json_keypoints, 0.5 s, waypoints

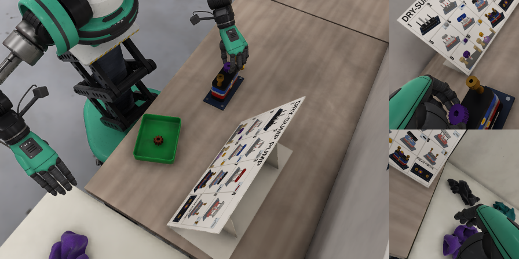R 462 -480 207, 0 0 -100, 100 0 0, 96, tips 15 -12 123, 21 106 124, 4 106 125, -13 107 122, -28 104 102. L 521 159 122, 5 -2 -100, -95 32 -6, 28, tips 15 -24 124, 21 -68 125, 4 -66 125, -12 -61 122, -28 -63 110. Base. Camera 953 -508 997, -34 39 -86, 74 67 1
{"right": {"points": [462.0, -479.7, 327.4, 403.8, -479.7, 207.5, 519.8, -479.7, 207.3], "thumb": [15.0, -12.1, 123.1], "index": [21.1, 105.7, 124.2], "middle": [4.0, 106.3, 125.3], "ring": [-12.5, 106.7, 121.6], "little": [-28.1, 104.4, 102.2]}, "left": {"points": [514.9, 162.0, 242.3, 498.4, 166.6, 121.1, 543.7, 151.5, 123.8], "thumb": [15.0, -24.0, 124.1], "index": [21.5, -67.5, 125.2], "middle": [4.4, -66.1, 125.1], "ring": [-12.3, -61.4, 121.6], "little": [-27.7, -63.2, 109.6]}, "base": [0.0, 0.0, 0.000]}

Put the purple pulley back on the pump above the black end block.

{"right": {"points": [461.9, -479.9, 327.4, 403.8, -479.9, 207.5, 519.8, -479.8, 207.3], "thumb": [14.9, -12.0, 123.1]}, "left": {"points": [514.0, 161.5, 229.3, 504.6, 163.8, 108.5, 535.8, 153.3, 110.4], "thumb": [17.8, -40.1, 120.1], "index": [20.4, -57.2, 122.3], "middle": [4.7, -61.5, 123.3], "ring": [-12.3, -62.1, 121.6], "little": [-27.7, -63.1, 109.6]}}
